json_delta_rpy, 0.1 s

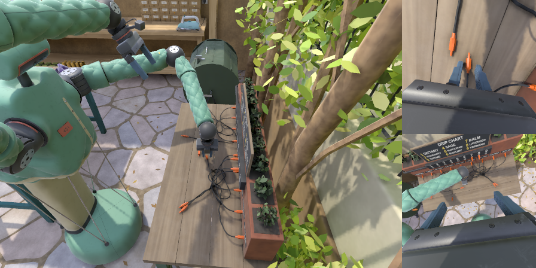R 555 34 1381, 50 0 -87, 1 -100 0, 110. L 774 105 836, -1 14 -99, 100 5 0, 29. Base. Camera 817 -717 1761, -7 73 -68, 100 8 -1

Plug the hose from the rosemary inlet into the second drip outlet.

{"right": {"position": {"x": 0.0, "y": 0.6, "z": 0.0}, "rotation": {"roll": -0.1, "pitch": 0.0, "yaw": 0.0}}, "left": {"position": {"x": -0.3, "y": 0.4, "z": -5.3}}, "base": {"forward": 0.0, "left": 0.0, "turn_left": -0.1}}
